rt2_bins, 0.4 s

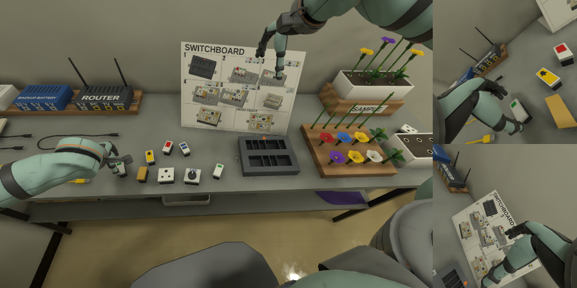R 487 -277 326, 0 0 -100, 100 0 0, 81, tips 13 -10 103, 18 89 104, 3 90 105. L 491 164 63, 0 0 -100, -99 -12 0, 58, tips 13 -4 105, 18 -74 106, 4 -74 105. Base. Camera 138 -25 552, 56 -21 -80, -30 -95 4

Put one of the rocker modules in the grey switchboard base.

0 128 128 128 128 128 128 0 128 128 128 128 128 128 128 128 128 128 127 113 130 128 130 71 128 128 128 128 128 128 128 128 128 128 128 128
